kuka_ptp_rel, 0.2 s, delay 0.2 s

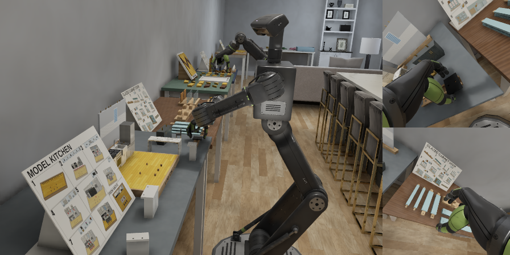R joints 115 107 -73 117 89 -94 19, 301 -499 317, 1 -1 -100, 98 -17 1, 68, tips 15 5 125, 24 88 126, 6 88 125, -10 40 66, -22 39 59. L joints 61 -5 -95 97 23 -99 99, 378 -135 2, 3 0 -100, -100 0 -3, 58, tips 15 -10 125, 24 -84 126, 6 -82 125, -10 -40 66, -21 -39 60. Torso joints 458. Base. Camera 144 1756 598, 14 -95 -28, -99 -15 4

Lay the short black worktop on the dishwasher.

R: GRIP(67.9)
L: PTP_REL {A1 -0.03, A2 0.02, A3 -0.04, A4 -0.06, A5 -0.04, A6 0.08, A7 0.00}
L: GRIP(45.3)
L: SET_thumb({thumb_x 0.0, thumb_y -2.5, thumb_z 0.0})
L: SET_index({index_x 0.0, index_y 3.2, index_z 0.0})
L: SET_middle({middle_x 0.0, middle_y 3.1, middle_z 0.0})
